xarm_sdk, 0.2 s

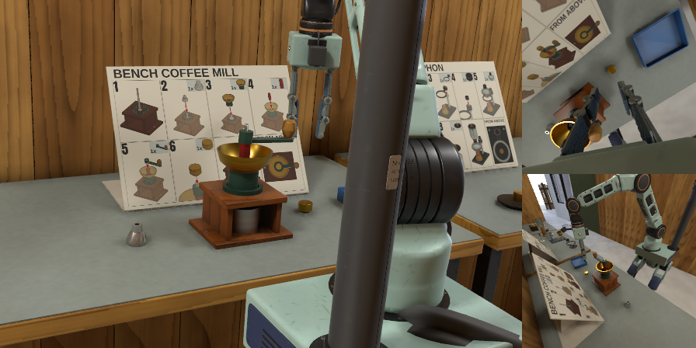R 555 -200 186, 0 0 -100, -40 -92 0, 40. Base. Camera -557 526 506, 83 -47 -31, -47 -88 7
arm.set_servo_cartesian([554.5, -200.3, 186.1, 180.0, -0.2, -23.4])
arm.set_gripper_position(246)
base.move(0.0, 0.0, 0.0)

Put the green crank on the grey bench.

arm.set_servo_cartesian([551.4, -191.6, 210.1, 180.1, 0.5, -32.9])
arm.set_gripper_position(228)
base.move(0.1, 0.2, 0.0)
